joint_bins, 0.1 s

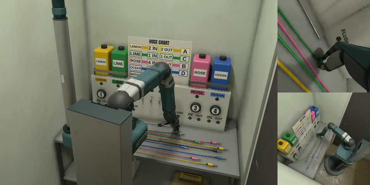R joints 8 76 89 -27 -30, 648 -91 16, 10 -32 -94, 96 27 1, 4, tips 15 31 125, 16 58 127, 7 43 74. Torso joints 820. Base. Camera -812 -524 1072, 80 40 -45, 45 -89 1

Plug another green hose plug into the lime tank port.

127 130 128 123 117 0 129 132 127 129 125 127 128 128 127 128 128 128 128
